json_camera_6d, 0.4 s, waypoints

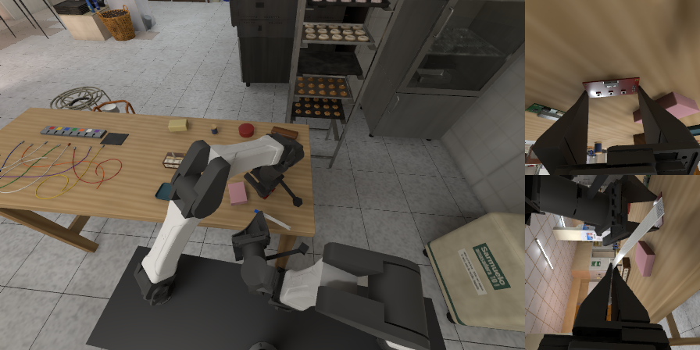R -5 119 598, -23 -75 62, -5 65 76, 1. L 16 56 752, -34 30 89, -65 61 -46, 64. Camera 648, 0 -60 -80
{"right": {"position": [-0.005, 0.119, 0.598], "rotation": [0.972, -0.146, 0.183, -0.045, 0.650, 0.759], "gripper": 0.001}, "left": {"position": [0.016, 0.056, 0.752], "rotation": [0.680, 0.733, 0.012, -0.648, 0.609, -0.458], "gripper": 0.064}}

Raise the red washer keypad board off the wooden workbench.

{"right": {"position": [-0.005, 0.119, 0.598], "rotation": [0.971, -0.146, 0.188, -0.048, 0.653, 0.756], "gripper": 0.000}, "left": {"position": [0.013, 0.044, 0.737], "rotation": [0.676, 0.737, 0.009, -0.653, 0.605, -0.456], "gripper": 0.062}}
